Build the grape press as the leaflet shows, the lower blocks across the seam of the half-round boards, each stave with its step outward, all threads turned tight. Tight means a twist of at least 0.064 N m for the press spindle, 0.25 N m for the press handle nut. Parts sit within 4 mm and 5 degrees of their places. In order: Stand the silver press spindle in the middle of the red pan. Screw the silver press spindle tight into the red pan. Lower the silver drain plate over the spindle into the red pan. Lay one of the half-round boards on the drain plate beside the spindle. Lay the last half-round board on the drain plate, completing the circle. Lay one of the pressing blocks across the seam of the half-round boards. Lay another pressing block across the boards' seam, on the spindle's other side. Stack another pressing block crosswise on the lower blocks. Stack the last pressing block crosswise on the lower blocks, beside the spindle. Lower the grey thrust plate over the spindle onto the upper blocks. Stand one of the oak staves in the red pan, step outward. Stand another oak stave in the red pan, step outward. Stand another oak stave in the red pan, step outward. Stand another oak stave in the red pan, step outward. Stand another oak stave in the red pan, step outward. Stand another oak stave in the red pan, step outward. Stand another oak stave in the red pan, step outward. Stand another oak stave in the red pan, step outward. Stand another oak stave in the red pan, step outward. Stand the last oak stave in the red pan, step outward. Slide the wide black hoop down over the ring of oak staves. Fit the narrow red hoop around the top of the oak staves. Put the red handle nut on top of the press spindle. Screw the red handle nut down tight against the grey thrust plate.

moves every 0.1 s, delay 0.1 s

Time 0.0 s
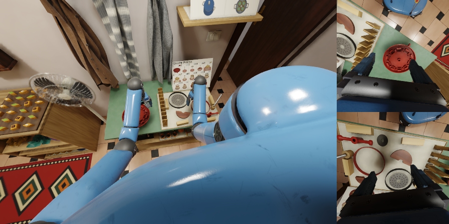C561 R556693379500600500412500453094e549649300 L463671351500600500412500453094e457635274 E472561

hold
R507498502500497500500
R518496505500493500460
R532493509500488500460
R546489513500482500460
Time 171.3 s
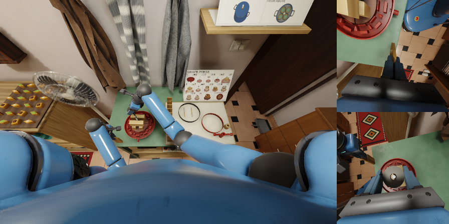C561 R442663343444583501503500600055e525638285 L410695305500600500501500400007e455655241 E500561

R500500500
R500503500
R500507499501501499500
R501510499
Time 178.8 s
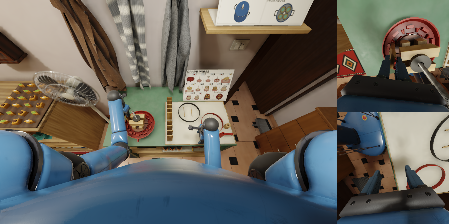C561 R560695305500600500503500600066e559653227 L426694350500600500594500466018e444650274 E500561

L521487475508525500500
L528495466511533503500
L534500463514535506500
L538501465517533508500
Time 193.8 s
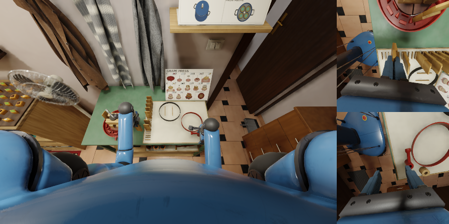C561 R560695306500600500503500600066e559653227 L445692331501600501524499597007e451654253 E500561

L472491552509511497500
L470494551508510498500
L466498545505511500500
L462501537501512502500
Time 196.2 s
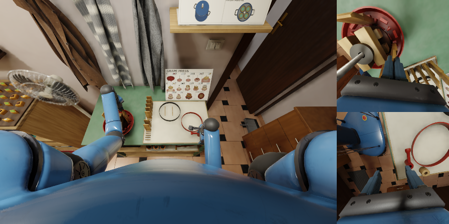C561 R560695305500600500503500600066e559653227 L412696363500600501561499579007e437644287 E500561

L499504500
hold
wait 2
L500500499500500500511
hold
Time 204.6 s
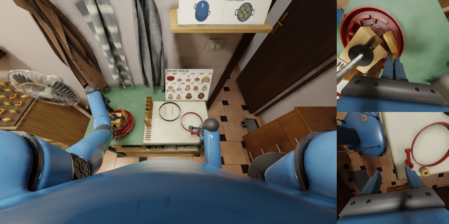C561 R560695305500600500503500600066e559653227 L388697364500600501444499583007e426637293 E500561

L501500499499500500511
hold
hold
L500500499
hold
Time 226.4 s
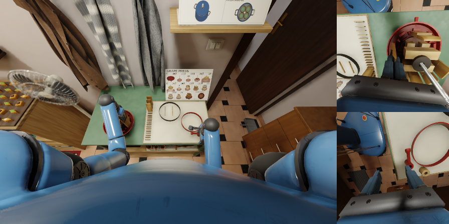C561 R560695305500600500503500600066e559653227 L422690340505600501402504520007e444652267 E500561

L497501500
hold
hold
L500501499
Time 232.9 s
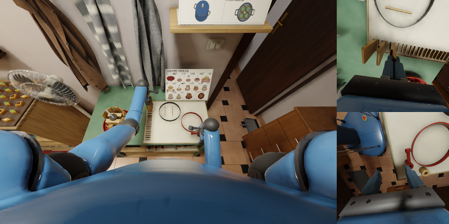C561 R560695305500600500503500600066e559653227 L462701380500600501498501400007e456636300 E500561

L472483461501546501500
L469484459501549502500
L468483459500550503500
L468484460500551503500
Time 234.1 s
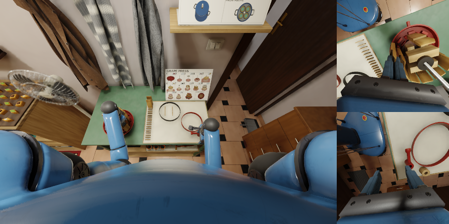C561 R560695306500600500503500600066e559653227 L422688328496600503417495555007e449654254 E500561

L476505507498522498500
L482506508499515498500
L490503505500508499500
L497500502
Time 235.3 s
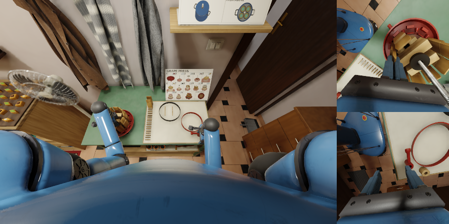C561 R560695305500600500503500600066e559653227 L411693330501600500444500583007e445653260 E500561

L500504499
L500504500
L500504501
L500504500
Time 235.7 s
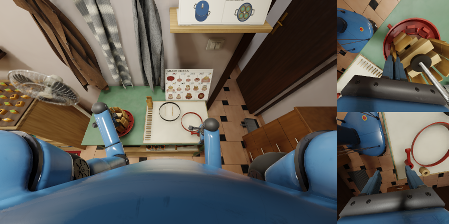C561 R560695305500600500503500600066e559653227 L411694330501600500444500583007e445653260 E500561

L500504500
L500505500
L500504500
L500502500
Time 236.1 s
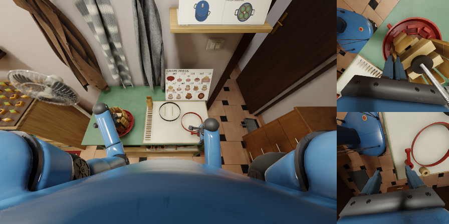C561 R560695305500600500503500600066e559653227 L411696330501600500444500583007e445653259 E500561

hold
hold
L500501500500500500511
hold
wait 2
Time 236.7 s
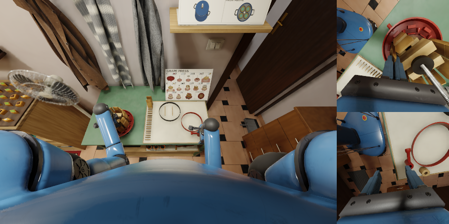C561 R560695306500600500503500600066e559653227 L411697330500600500444500583012e445653259 E500561

hold
hold
L500494500
L500483500
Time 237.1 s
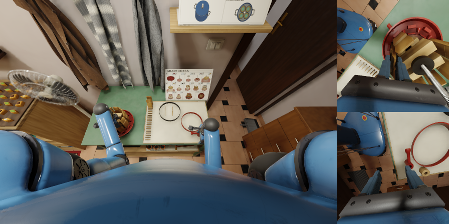C561 R560695305500600500503500600066e559653227 L411697330501600500444500583018e445653259 E500561

L504477505501502501500
L513479515501504501500
L523484527501507501503
L531489537502510502500
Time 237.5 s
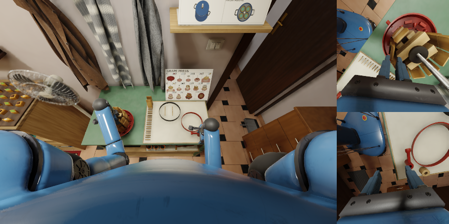C561 R560695306500600500503500600066e559653227 L415689335499600502447498585018e444653262 E500561

L537494543501512501500
L540499546500513500500
L540503548499513499500
L540506548499514499500
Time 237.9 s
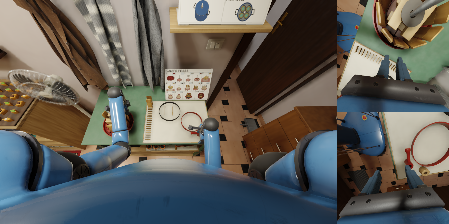C561 R560695305500600500503500600066e559653227 L431687354498600502464497593021e446650274 E500561

L540508547499514499500
L540509547500513499500
L540509547500513499500
L538508545500513499500
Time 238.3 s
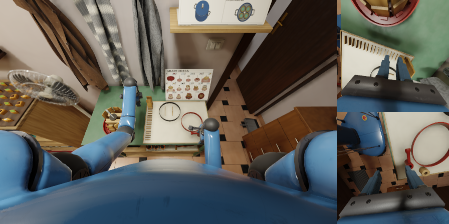C561 R560695305500600500503500600066e559653227 L449691375499600500484500599021e450641293 E500561

L532507538500511499500
L522508527501508499500
L512507516
L504503506501501500500
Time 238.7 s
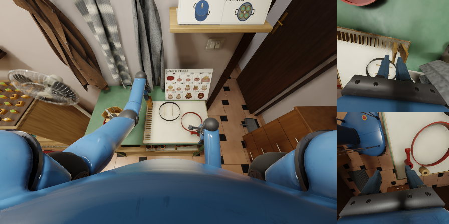C561 R560695305500600500503500600066e559653227 L462694389500600499499501600021e456628309 E500561

L500500501
hold
hold
L501511500
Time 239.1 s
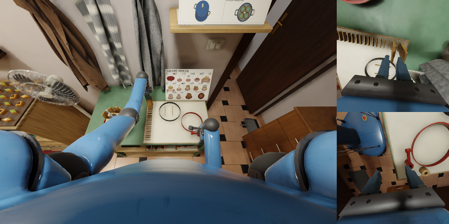C561 R560695306500600500503500600066e559653227 L463695390500600500499500600021e457627311 E500561

L501522500
L501524500
L500520500
L500512499
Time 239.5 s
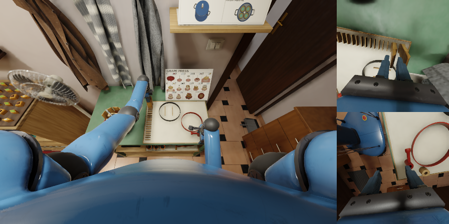C561 R560695305500600500503500600066e559653227 L463703390500600500499500600021e457625313 E500561

hold
hold
hold
hold
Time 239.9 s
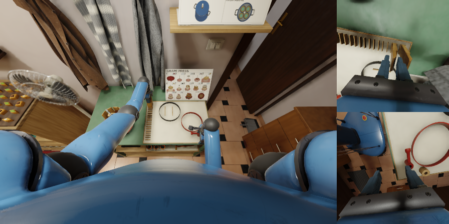C561 R560695305500600500503500600066e559653227 L463705390500600500499500600021e457624314 E500561

L500500500500500500478
hold
hold
hold
hold
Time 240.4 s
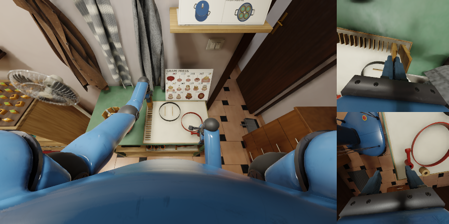C561 R560695305500600500503500600066e559653227 L463705390500600500499500600008e457624314 E500561

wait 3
L499488499
L498478496500498500500
L492480484500492500500
L485485470499485500500
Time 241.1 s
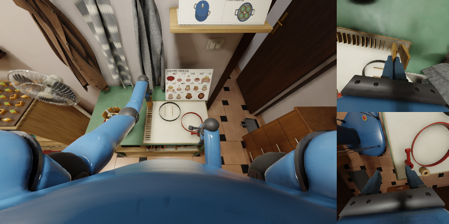C561 R560695305500600500503500600066e559653227 L462701390500600501498499600007e456627311 E500561

L481487461499481501500
L478488453500477501500
L476489446500473500500
L476490442500471499500
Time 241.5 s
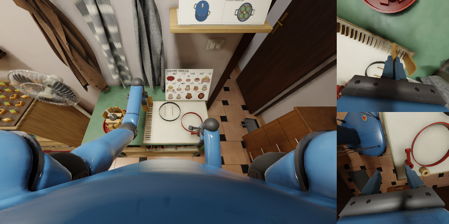C561 R560695305500600500503500600066e559653227 L455694374499600501470499596007e453641293 E500561

L476491441501470499500
L476492442502470499500
L476493443502470499500
L473494443501469500500
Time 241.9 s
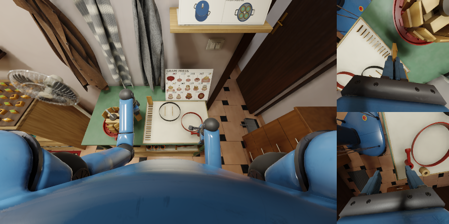C561 R560695305500600500503500600066e559653227 L444690348500600504432497573007e450652269 E500561

L467495445501469501500
L461496450500470503500
L455497455499470504500
L448498462498468506500
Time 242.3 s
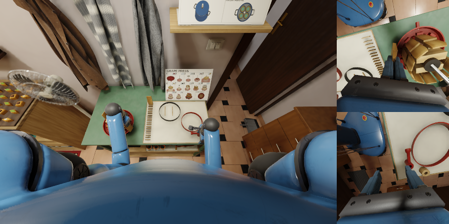C561 R560695306500600500503500600066e559653227 L430687325497600506406495535007e451655249 E500561

L443499471498466507500
L440500485499462505500
L442502501501458503500
L451504520502457499500
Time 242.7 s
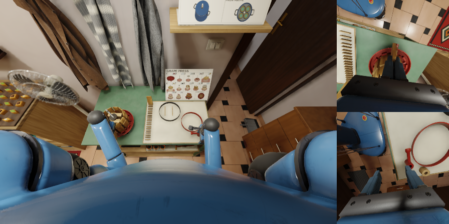C561 R560695306500600500503500600066e559653227 L406687313488599500402489484007e450655247 E500561

L463505532503461495500
L476505532503470494500
L486505527503479495500
L491505522503484496500
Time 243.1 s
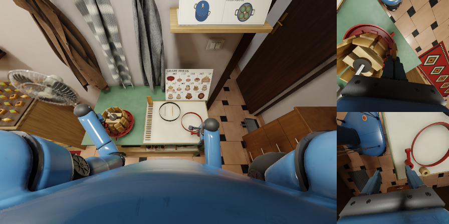C561 R560695305500600500503500600066e559653227 L389689323495600498426495433007e439652263 E500561

L495504516502489497500
L498502508501495498500
L499500502
hold
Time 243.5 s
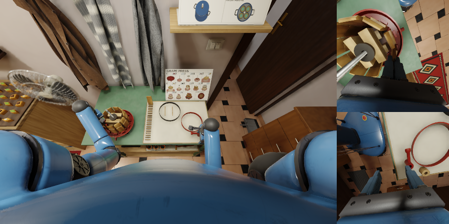C561 R560695305500600500503500600066e559653227 L386691330500600500438500421007e434650269 E500561

hold
hold
L501502500
L501504500499500501500
L500504500
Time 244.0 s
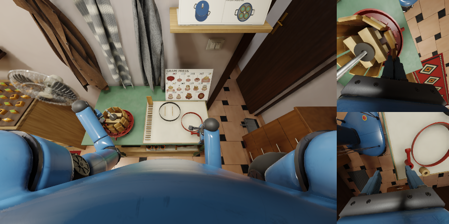C561 R560695305500600500503500600066e559653227 L386691331500600500439500421007e434650268 E500561

L500504500500500500500
L500504500
L500504500
L500504500
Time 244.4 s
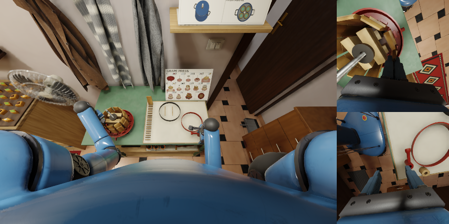C561 R560695305500600500503500600066e559653227 L387694331500600500439500421007e434650268 E500561

L500505500
L501505500
L501504501
L500504501
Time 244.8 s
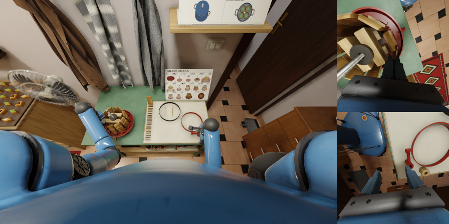C561 R560695305500600500503500600066e559653227 L387696331500600500439500421007e434650268 E500561

L500503500
hold
hold
L500500500500500500511
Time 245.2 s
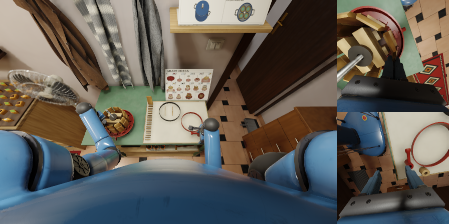C561 R560695305500600500503500600066e559653227 L387697331500600500439499421007e435650268 E500561

hold
hold
hold
hold
R500497500500497500500 L500491500
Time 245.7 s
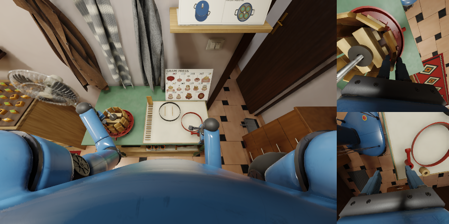C561 R560695305500600500503500600066e559653227 L387697331500600499439499421018e434650268 E500561

R500493500500492500500 L501480500
R500491500500491500500 L510477502501499500500
R500492500500492500500 L523480504501498500500
R501495500500494500500 L537485509502496500500
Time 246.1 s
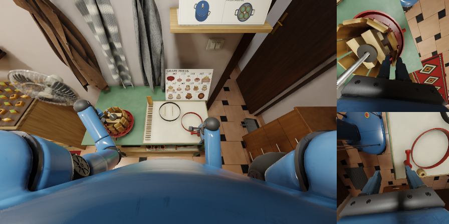C561 R560692306500600500492500600066e559653228 L390690331500600500439500420018e435650268 E500561

L547489516503493500500
L551493524502491500500
L550494533501489500500
L549495539500488499500
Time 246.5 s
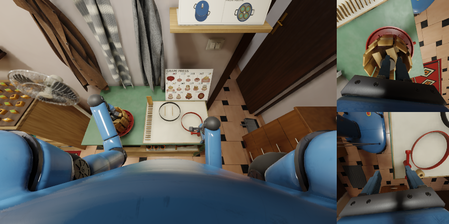C561 R560692306500600500488500599066e559653228 L407685338499600503447502415018e441651268 E500561

R499500500 L548497541498487498500
L546497540498487498500
L544496538498488499500
L536496531499491499500
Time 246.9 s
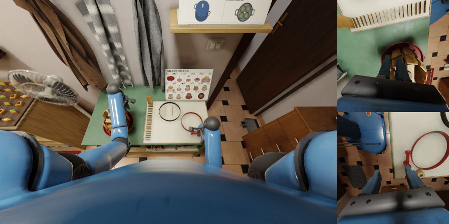C561 R560692305500600500488500599066e559653228 L429684355499600501464501407018e445648279 E500561

L525497521500493499500
L513499511
L504500504
hold
